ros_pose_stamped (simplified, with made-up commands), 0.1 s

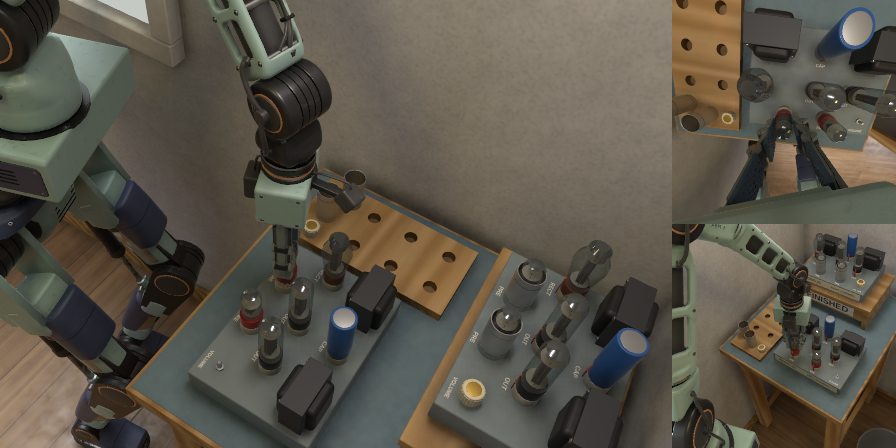R 428 -101 119, 1 1 -100, 6 -100 -1, 26. Base. Camera 545 -605 833, -7 63 -78, 97 21 8
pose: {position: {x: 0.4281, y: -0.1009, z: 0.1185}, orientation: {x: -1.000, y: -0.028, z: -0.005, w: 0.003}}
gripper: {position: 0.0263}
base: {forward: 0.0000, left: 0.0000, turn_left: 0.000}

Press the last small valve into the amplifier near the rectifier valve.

pose: {position: {x: 0.4281, y: -0.1009, z: 0.1095}, orientation: {x: -1.000, y: -0.028, z: -0.005, w: 0.002}}
gripper: {position: 0.0003}
base: {forward: -0.0002, left: -0.0002, turn_left: 0.000}
